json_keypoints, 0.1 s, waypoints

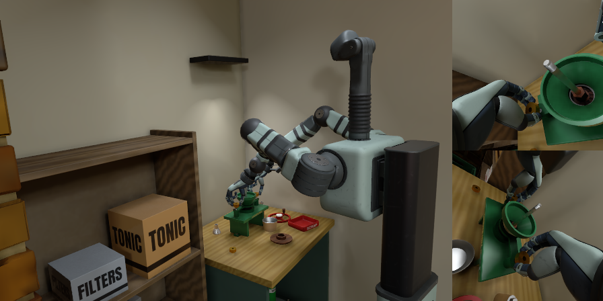R 605 -79 149, 0 0 -100, 54 84 -1, 20, tips 13 23 105, 20 55 106, 5 56 105, -8 36 47. L 568 78 150, 1 2 -100, -81 -59 -2, 19, tips 13 -22 104, 20 -52 105, 5 -56 105, -9 -36 47. Base. Camera -462 957 639, 76 -62 -18, -64 -77 -5
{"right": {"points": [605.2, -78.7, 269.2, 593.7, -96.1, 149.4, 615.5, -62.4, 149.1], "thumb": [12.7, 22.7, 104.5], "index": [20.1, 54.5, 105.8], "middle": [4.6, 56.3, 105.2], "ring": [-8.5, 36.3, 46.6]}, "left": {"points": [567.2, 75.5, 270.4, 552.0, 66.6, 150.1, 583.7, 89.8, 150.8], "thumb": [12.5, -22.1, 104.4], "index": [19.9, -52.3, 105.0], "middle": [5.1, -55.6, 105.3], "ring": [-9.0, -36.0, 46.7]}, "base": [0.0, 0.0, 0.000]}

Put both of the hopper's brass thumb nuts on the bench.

{"right": {"points": [608.7, -85.5, 287.1, 601.3, -96.2, 167.1, 615.0, -75.7, 167.0], "thumb": [14.8, 39.1, 99.5], "index": [18.3, 43.4, 102.5], "middle": [4.6, 49.2, 102.8], "ring": [-8.4, 34.8, 47.7]}, "left": {"points": [561.0, 80.5, 282.6, 551.6, 75.6, 162.4, 572.1, 90.6, 162.9], "thumb": [13.7, -42.8, 97.9], "index": [18.0, -41.4, 101.1], "middle": [4.6, -44.2, 101.0], "ring": [-9.1, -36.0, 46.7]}, "base": [0.1, 0.0, 0.000]}
